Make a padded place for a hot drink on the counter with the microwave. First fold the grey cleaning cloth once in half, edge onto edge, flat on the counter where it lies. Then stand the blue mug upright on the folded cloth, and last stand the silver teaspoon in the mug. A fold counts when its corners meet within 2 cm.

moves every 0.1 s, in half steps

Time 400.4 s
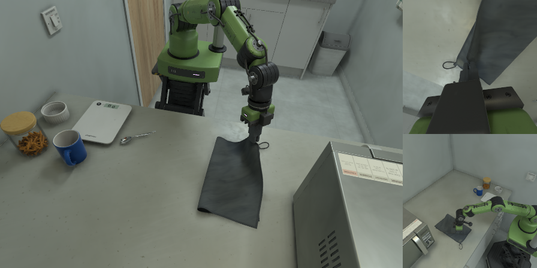C546 R557651386508599485413499450003e524569449

R536552526500490497500
R533552526499492499500
R528544521499494499500
R519534517500494500500
R510516510
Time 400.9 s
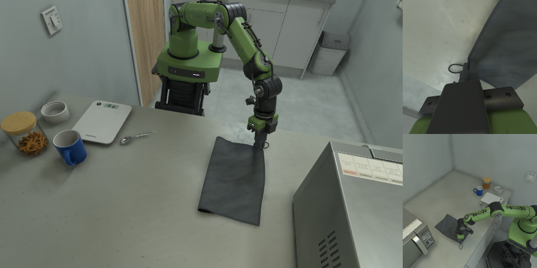C546 R565664392510598486417500444003e530575450

hold
R499496501499500499500
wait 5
R497496503
hold
hold
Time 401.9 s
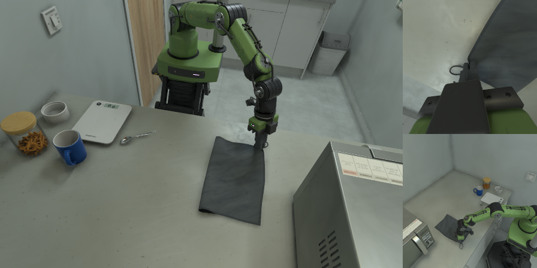C546 R566665392510598485417500444003e530575450

R487480498500502500500
R473464495500504500500
R462454492500506500500
R458448490501508501500
R458446490501508501500
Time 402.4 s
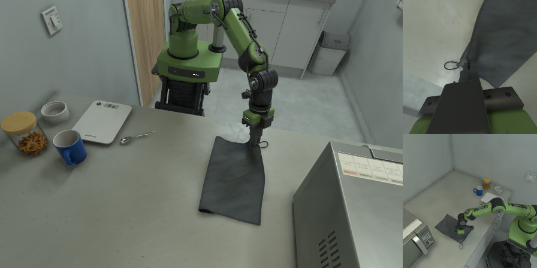C546 R558655389509599485414500449003e526569450

R454448489500510500500
R448452489500510500500
R442452486501510501500
R440458486503510500500
R438466484503510500500
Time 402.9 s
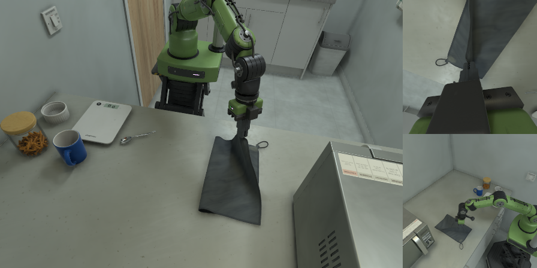C546 R543643385507599486410500457003e517561450

R435474484501510501500
R440480486500510500500
R451484489500508500500
R463488493
R480494497500502500500
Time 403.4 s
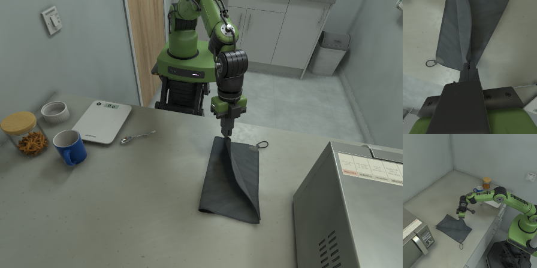C546 R530639381506599486407500463003e510558449

hold
hold
hold
hold
R497496503
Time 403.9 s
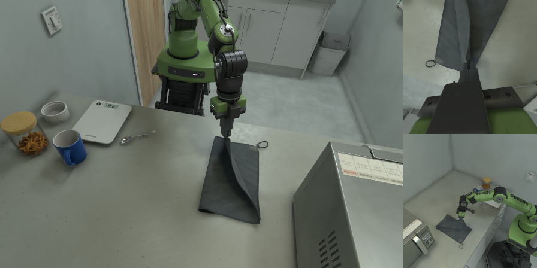C546 R530639381506599486407500463003e509559449

hold
R508496509
R525496520500496500500
R539494529499494501500
R546494531497494500500
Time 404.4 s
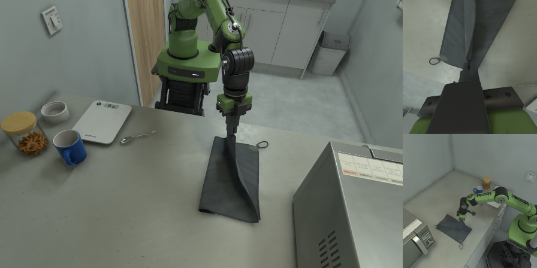C546 R537639385506599485408500461003e512557451

R542494529499494499500
R535496525
R522496518500496500500
hold
hold
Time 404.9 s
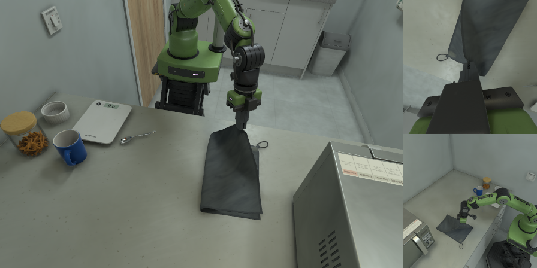C546 R543638389507599485410500457003e516555454

hold
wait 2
R514498498
R530502494
R539504488
R540504487
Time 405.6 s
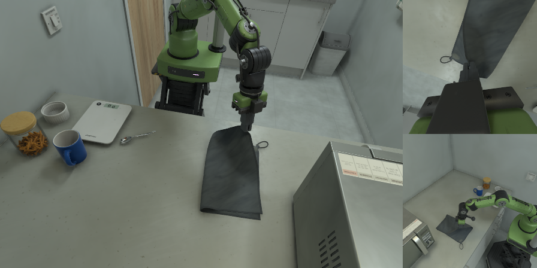C546 R549639387507599486410500457003e519559452

R540504487
R539504488
R534502490
R526500492
R511500497
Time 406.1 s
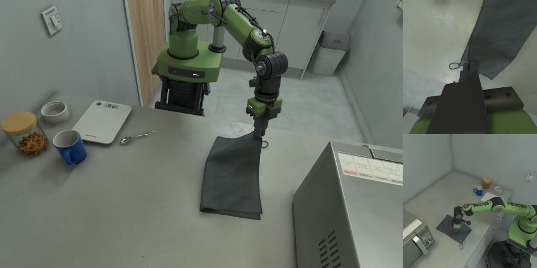C546 R559641384507599486410500457003e525570449

R501498501
hold
hold
hold
R476494498500508500500
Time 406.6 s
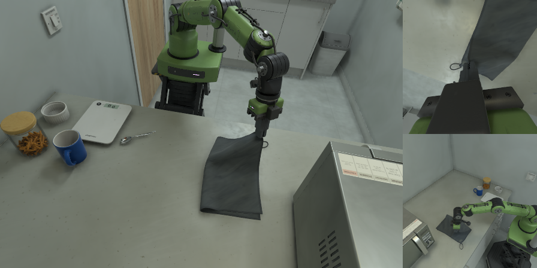C546 R559641384507599486409500458003e525570449

R451492492501516499500
R425490485503522500500
R411490482503526500500
R404490481504530502500
R403492485504532502500
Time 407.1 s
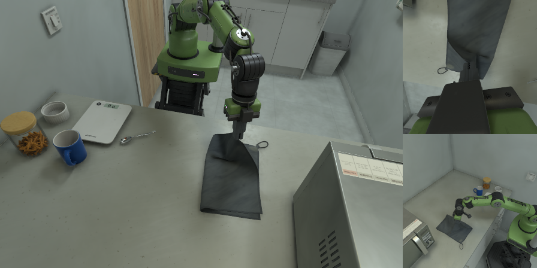C546 R537639378503599487402500481003e515566446

R403496493503534500500
R404502503503536500500
R403508512504538502500
R403512514504538502500
R405514519504538499500
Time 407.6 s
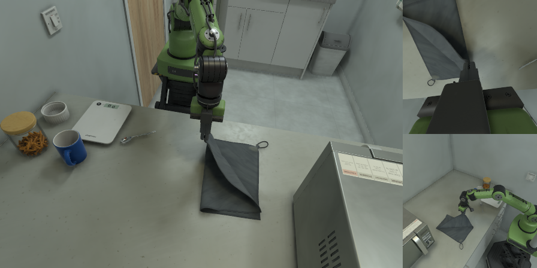C546 R511642379499600491401500515003e503561446

R406516520504540499500
R410522525504542499500
R416530528504542499500
R423536532504542499500
R427536533504542499500
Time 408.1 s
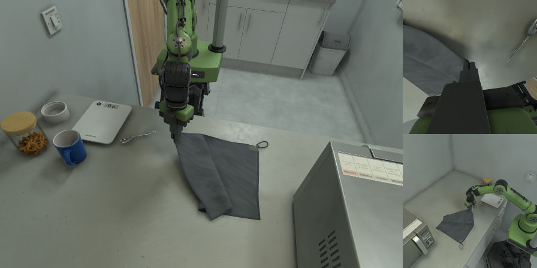C546 R488650386497600496415500552003e490559446

R424532533503538497500
R423528535503532497500
R438526551503530497500
R461524567501528499500
R484518562501522499500
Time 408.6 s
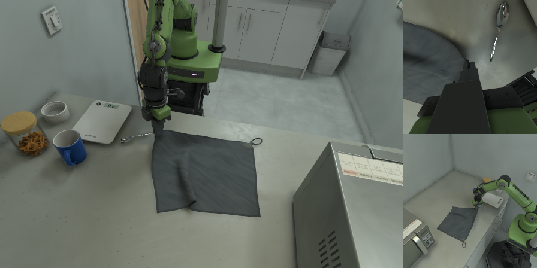C546 R473658399499600498434500575003e478556448

R496512545501516499500
R501504524
hold
R500498503
hold
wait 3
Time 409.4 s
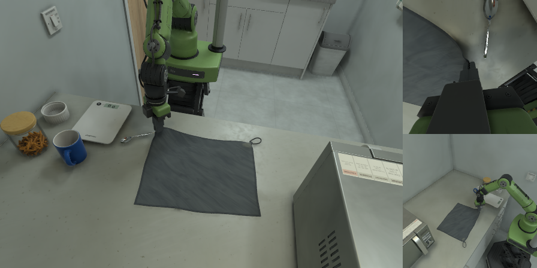C546 R473659403499600499438500578003e476554450

R515492483500492500500
R531488465500484500500
R541484453500480500500
R545480449499476501500
R557476441497470503500
